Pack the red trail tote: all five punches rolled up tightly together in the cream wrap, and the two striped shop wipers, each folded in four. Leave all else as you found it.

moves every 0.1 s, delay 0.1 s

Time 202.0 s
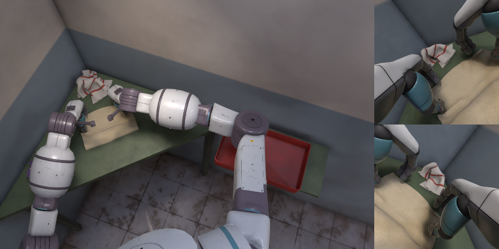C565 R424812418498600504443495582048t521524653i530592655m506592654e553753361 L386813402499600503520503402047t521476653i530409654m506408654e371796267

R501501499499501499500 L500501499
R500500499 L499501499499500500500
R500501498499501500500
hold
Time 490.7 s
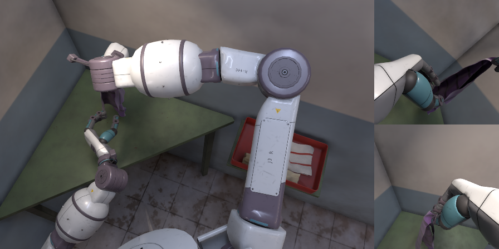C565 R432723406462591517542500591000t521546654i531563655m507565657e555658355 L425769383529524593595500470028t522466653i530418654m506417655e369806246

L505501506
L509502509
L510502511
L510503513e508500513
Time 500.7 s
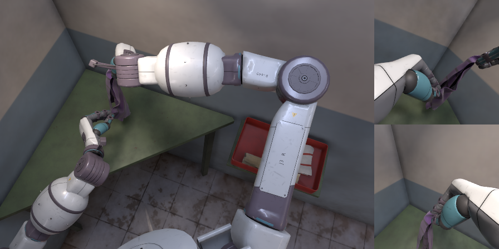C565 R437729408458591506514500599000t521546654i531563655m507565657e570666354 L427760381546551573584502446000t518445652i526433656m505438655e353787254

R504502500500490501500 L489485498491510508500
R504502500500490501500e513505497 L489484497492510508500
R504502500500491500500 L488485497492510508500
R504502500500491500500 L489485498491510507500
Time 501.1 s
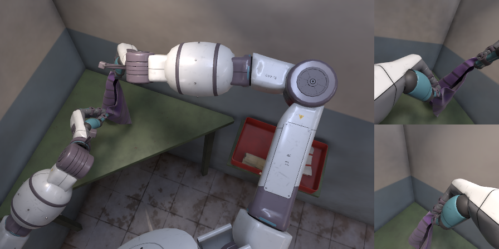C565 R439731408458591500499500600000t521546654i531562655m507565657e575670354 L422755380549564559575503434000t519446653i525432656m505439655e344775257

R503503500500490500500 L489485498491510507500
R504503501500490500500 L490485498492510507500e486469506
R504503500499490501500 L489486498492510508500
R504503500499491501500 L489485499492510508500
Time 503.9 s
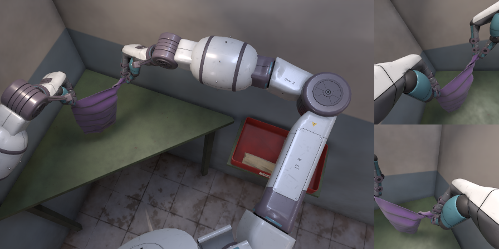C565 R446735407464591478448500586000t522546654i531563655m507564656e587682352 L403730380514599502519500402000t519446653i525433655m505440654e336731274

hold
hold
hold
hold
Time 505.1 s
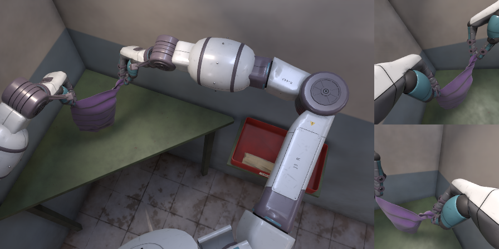C565 R443737405464591478448500586000t521547653i530566655m506566655e586682353 L403730380512599499518497402000t519446653i525433655m505440654e336730275

R492511495t500486500i499515499m500514499 L501500501495502502500
R494509496t500488500i500512500m500511500 L501499501496502502500
R497506497i500506500 L501499501497501502500
R502502498 L500499500498503503500
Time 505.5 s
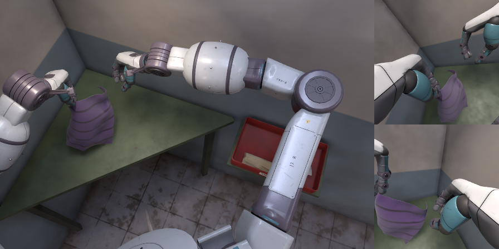C565 R440741403464591478448500586026t521536653i529582654m506581654e583682354 L403730380510599492516491402000t519446653i525433655m505440654e338727279

R506500497 L500497500499506504500
R510500496500500501500 L500495499500509506500
R511501495499499501500 L501494499500511508500e500487502
R508504495498499503500 L501493499500512510500
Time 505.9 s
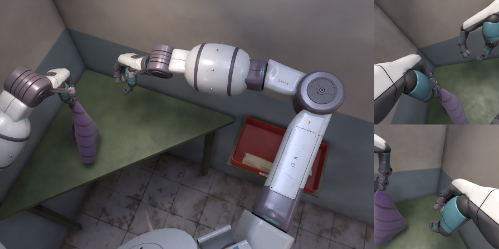C565 R442742402464591478448500586030t521533653i530583654m506583654e585682353 L403729380503599490509490401000t519446653i525433655m505440654e339725280

R503507495497499505500 L500493500500513510500
R500510495496499505500 L500494500500513509500
R500509495496499505500 L500494499500513509500
R500508494497499505500 L500493499500513509500
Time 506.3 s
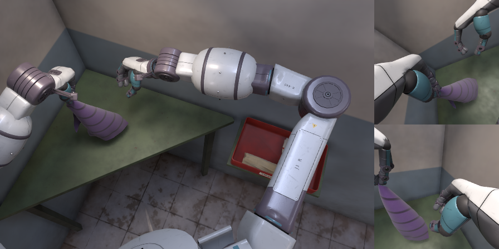C565 R444744400459588474447500585030t521533653i530583654m506583654e589686352 L403726380488599491492490401000t520446653i525433655m505440654e339720281

R501508494497499505500 L500493498500513509500
R501509494496499506500e507509498 L500494498499513509500
R500509494496499506500 L500494499499513509500
R500509494497499505500 L500494499500513509500
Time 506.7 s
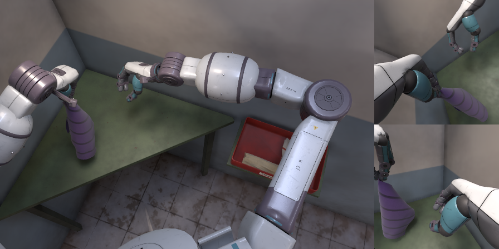C565 R444747397453583470446500584030t521533653i529583654m506583654e592690352 L402724379473596495475488404000t520446653i525433655m505440654e340717282

R500509495497499505500 L500494498501513508500
R500509494496499505500 L500495498503513507500
R500509494496499506500 L500495498504513506500
R500509494497499506500 L500496497505514506500
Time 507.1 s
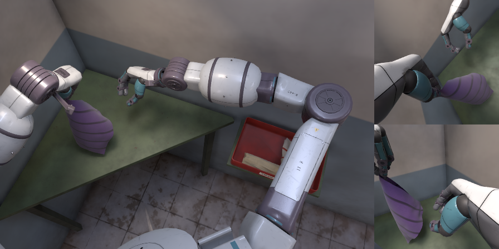C565 R443751394448578465445501583030t521533653i529583654m506583654e594695351 L402721379461592503460486410000t520446653i525433655m505440654e339715282

R500509494497499505500 L500497497505514506500
R500509494496499505500 L500497497505514506500e492499489
R500509494496499505500 L499496498505513506500
R500509494496499506500 L499496498505513505500
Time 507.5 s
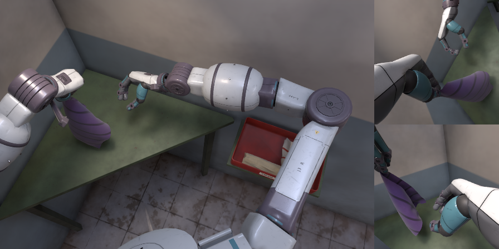C565 R443754392443572461443500582030t521533653i530583654m506583654e596700351 L401719379455588517444487418000t519446653i525433655m505440654e337715278

R500509494497499505500 L499496497505514505500
R500508496497500504500 L499497497505514505500
R500504497498500503500 L500497497506514506500
R500503498499500502500 L499497498506514506500
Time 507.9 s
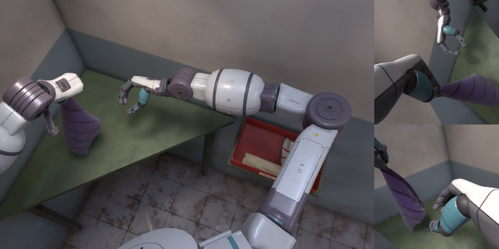C565 R443758389438566457443500582030t521533653i529583654m506583654e598706350 L401717378453581535428488431000t519447653i525433655m505440654e333716272

L499497498505513505500
L499497498504511504500
L499498499503508503500
L500499499501505502500
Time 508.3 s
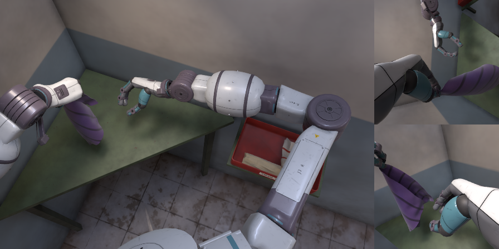C565 R443758389437565456443500582030t521533653i529583654m506583654e599707350 L401716378454575547419487443000t519447653i525433655m505440654e331718269

L500500500
L500500500500500500500
hold
hold
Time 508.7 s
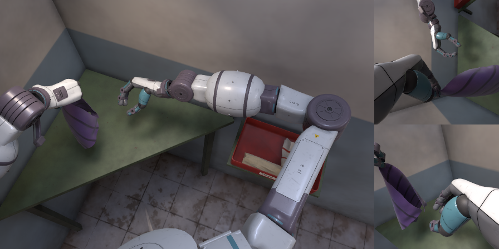C565 R443758389437565456443500582030t521533653i529583654m506583654e599707350 L401715378455574550417486446000t519447653i525433655m505440654e331718268

hold
hold
hold
hold
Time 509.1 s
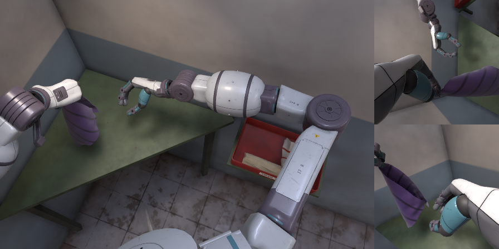C565 R443758389437565456443500582030t521533653i529583654m506583654e599707350 L401715378455574550417486446000t519447653i525433655m505440654e330718268

hold
hold
hold
hold
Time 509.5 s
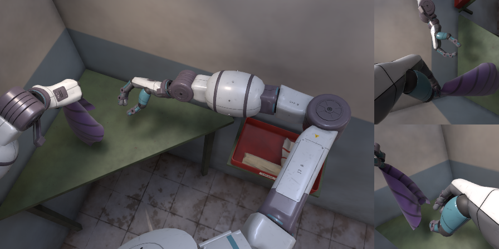C565 R443758389437565456443500582030t521533653i529583654m506583654e599707350 L401715378455574550417486446000t519447653i525433655m505440654e330718268

hold
hold
hold
hold
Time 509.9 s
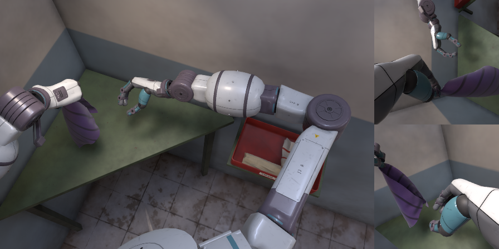C565 R443758389437565456443500582030t521533653i529583654m506583654e599707350 L401715378455574550417486446000t519447653i525433655m505440654e330718268

hold
hold
hold
hold
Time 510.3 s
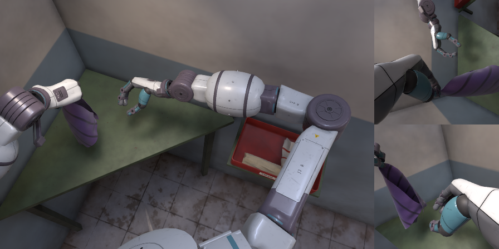C565 R443758389437565456443500582030t521533653i529583654m506583654e599707350 L401715378455574550417486446000t519447653i525433655m505440654e330718268

hold
hold
hold
hold
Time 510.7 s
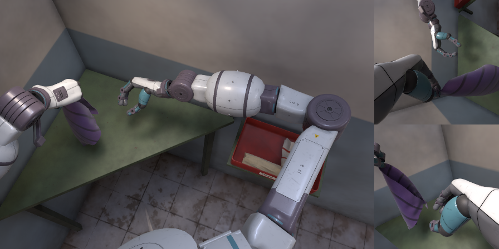C565 R443758389437565456443500582030t521533653i529583654m506583654e599707350 L401715378455574550417486446000t519447653i525433655m505440654e330718268

hold
hold
hold
hold
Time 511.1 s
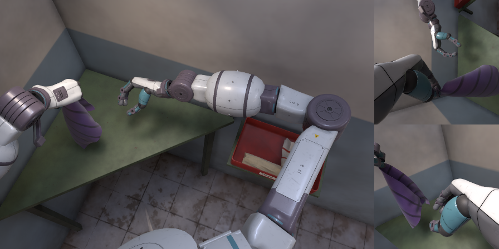C565 R443758389437565456443500582030t521533653i529583654m506583654e599707350 L401715378455574550417486446000t519447653i525433655m505440654e330718268

hold
hold
hold
hold
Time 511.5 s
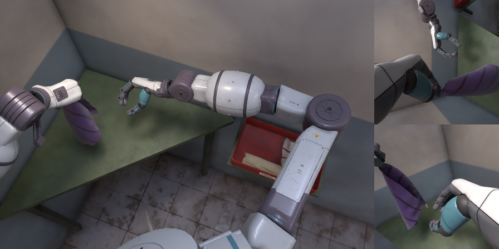C565 R443758389437565456443500582030t521533653i529583654m506583654e599707350 L401715378455574550417486446000t519447653i525433655m505440654e330718268

hold
hold
hold
hold
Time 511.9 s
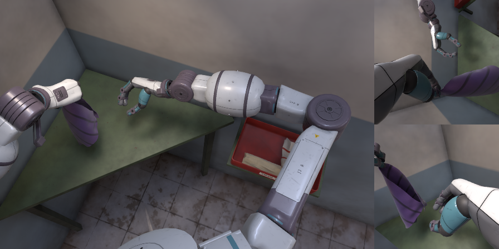C565 R443758389437565456443500582030t521533653i529583654m506583654e599707350 L401715378455574550417486446000t519447653i525433655m505440654e330718268

hold
hold
hold
hold
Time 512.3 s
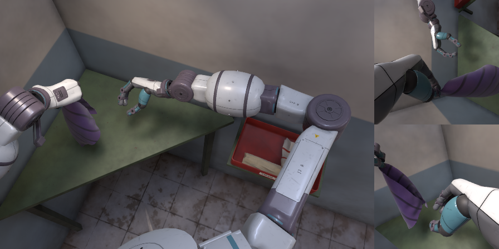C565 R443758389437565456443500582030t521533653i529583654m506583654e599707350 L401715378455574550417486446000t519447653i525433655m505440654e330718268

hold
hold
hold
hold
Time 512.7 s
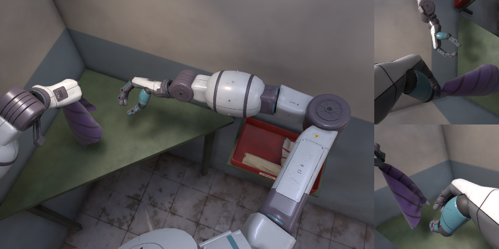C565 R443758389437565456443500582030t521533653i529583654m506583654e599707350 L401715378455574550417486446000t519447653i525433655m505440654e330718268

hold
hold
hold
hold
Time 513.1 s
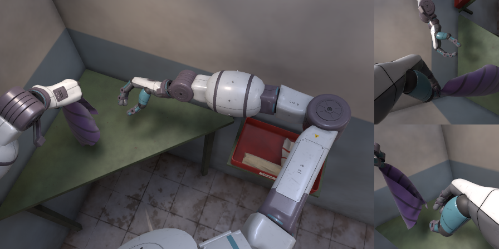C565 R443758389437565456443500582030t521533653i529583654m506583654e599707350 L401715378455574550417486446000t519447653i525433655m505440654e330718268

hold
hold
hold
hold
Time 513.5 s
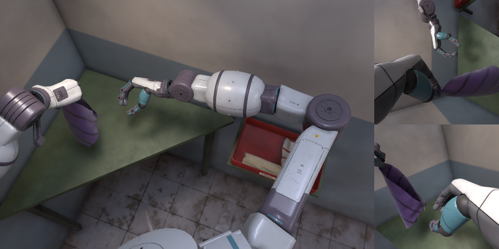C565 R443758389437565456443500582030t521533653i529583654m506583654e599707350 L401715378455574550417486446000t519447653i525433655m505440654e330718268

hold
hold
hold
hold
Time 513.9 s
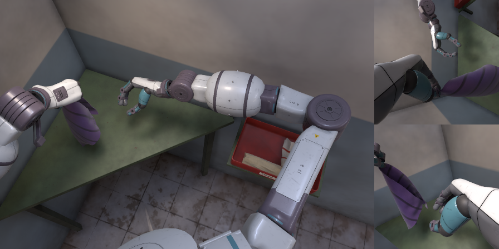C565 R443758389437565456443500582030t521533653i529583654m506583654e599707350 L401715378455574550417486446000t519447653i525433655m505440654e330718268

hold
hold
hold
hold
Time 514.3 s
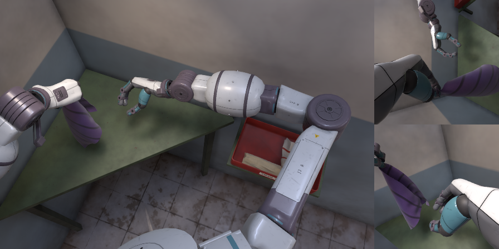C565 R443758389437565456443500582030t521533653i529583654m506583654e599707350 L401715378455574550417486446000t519447653i525433655m505440654e330718268

hold
hold
hold
hold
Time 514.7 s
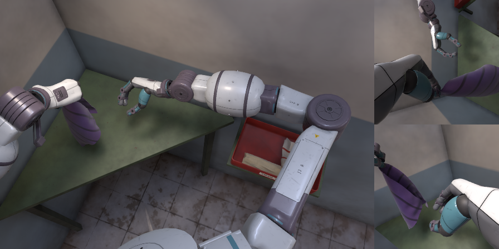C565 R443758389437565456443500582030t521533653i529583654m506583654e599707350 L401715378455574550417486446000t519447653i525433655m505440654e330718268

hold
hold
hold
hold
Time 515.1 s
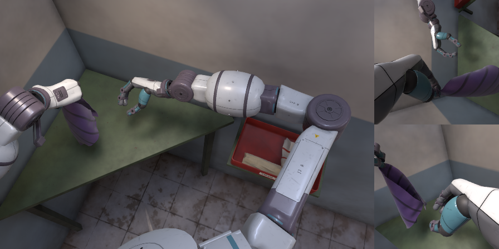C565 R443758389437565456443500582030t521533653i529583654m506583654e599707350 L401715378455574550417486446000t519447653i525433655m505440654e330718268

hold
hold
hold
hold
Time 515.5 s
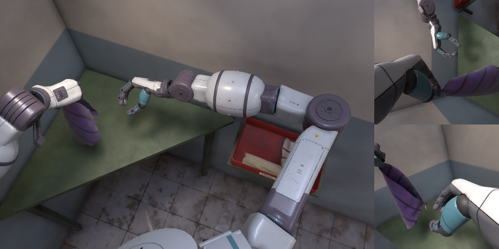C565 R443758389437565456443500582030t521533653i529583654m506583654e599707350 L401715378455574550417486446000t519447653i525433655m505440654e330718268

hold
hold
hold
hold
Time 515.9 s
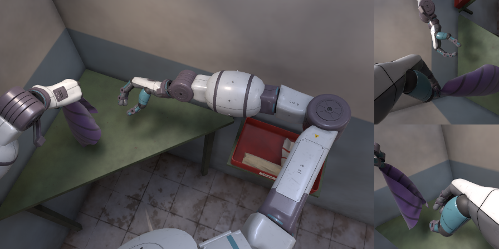C565 R443758389437565456443500582030t521533653i529583654m506583654e599707350 L401715378455574550417486446000t519447653i525433655m505440654e330718268

hold
hold
hold
hold
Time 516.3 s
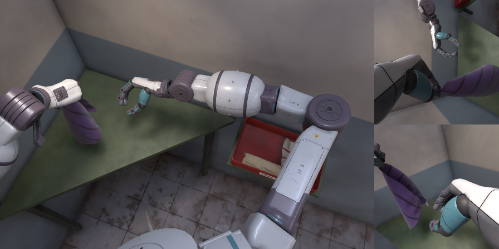C565 R443758389437565456443500582030t521533653i529583654m506583654e599707350 L401715378455574550417486446000t519447653i525433655m505440654e330718268

hold
hold
hold
hold
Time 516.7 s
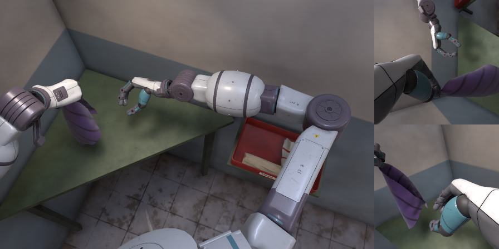C565 R443758389437565456443500582030t521533653i529583654m506583654e599707350 L401715378455574550417486446000t519447653i525433655m505440654e330718268

hold
hold
hold
hold
